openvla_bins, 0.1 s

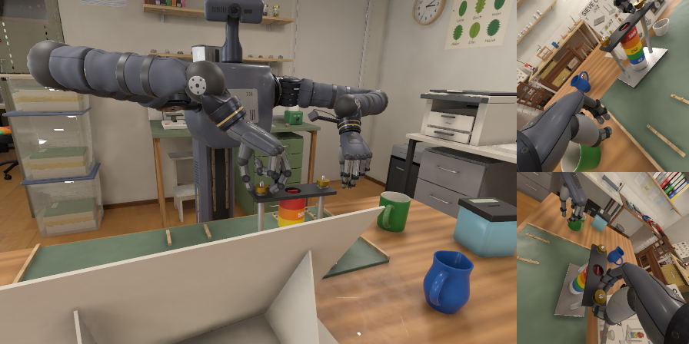R 8 25 585, -2 95 30, 100 2 -1, 30, tips 15 24 124, 24 69 125, 6 70 125, -10 40 66, -22 39 60. L 243 27 813, -2 95 30, -4 -30 95, 11, tips 15 -34 124, 24 -60 126, 6 -60 126, -10 -40 66, -21 -39 59. Base. Camera 411, 2 -95 -31

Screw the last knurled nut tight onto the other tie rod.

128 128 128 128 128 128 73 128 130 128 128 125 128 128 126 128 128 128 128 128 128 128 128 128 128 128 128 128 29 128 128 128 128 128 128 128 128 128 128 128 128 128 128 128 128 128 128
